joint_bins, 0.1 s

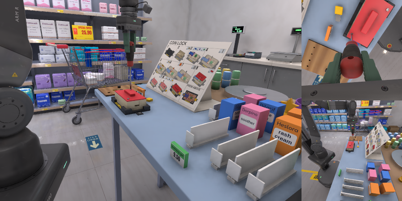R joints -52 19 74 -1 86 -92, 394 314 225, 2 -1 -100, -59 -81 0, 31. Torso joints 378. Base. Camera 370 -440 266, 14 93 -33, 99 -14 3

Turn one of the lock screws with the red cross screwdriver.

128 128 127 128 130 129 0 128 128 128 128
